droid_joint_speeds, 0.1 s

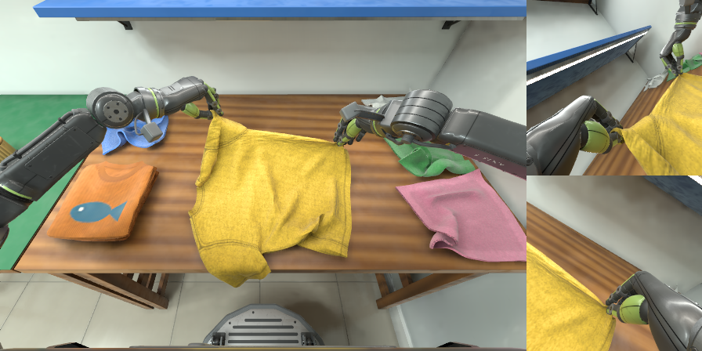R joints 80 60 -81 118 -131 62 -112, 524 -198 93, 14 18 -97, 99 1 14, 0, tips 15 44 125, 23 56 127, 2 48 124, -12 47 122, -28 49 109. L joints 56 50 -50 102 86 -33 -15, 573 116 142, 38 -45 -81, -53 62 -59, 0, tips 15 -40 125, 22 -52 126, 6 -47 124, -12 -47 122, -28 -87 110. Torso joints 305. Base. Head 0 52. Camera 103 -2 487, 62 0 -79, 0 -100 0

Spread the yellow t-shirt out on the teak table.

[0.00, 0.02, 0.00, 0.03, -0.01, 0.01, 0.01, 1.00, 0.000, 0.000, 0.000, 0.000, 0.000, 0.000, 0.000, 0.000, 0.000, 0.000, 0.000, 0.000, 0.000, 0.000, 0.000, 0.00, 0.02, 0.00, 0.03, -0.02, 0.00, 0.03, 1.00, 0.000, 0.000, 0.000, 0.000, 0.000, 0.000, 0.000, 0.000, 0.000, 0.000, 0.000, 0.000, 0.000, 0.000, 0.000, 0.000, 0.040, -0.014, 0.00, 0.00, 0.00]
